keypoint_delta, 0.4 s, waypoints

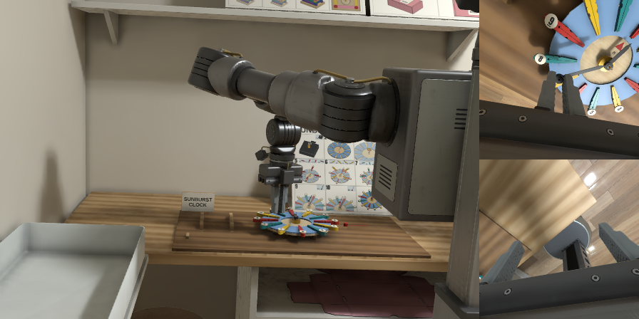R 730 230 1410, 0 100 0, 89 0 -45, 110. L 124 401 1433, -1 100 0, 91 1 42, 11. Camera 488, 1 19 98, 100 -5 0

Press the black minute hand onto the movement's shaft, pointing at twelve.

R500500500 L554502552483500511515500490
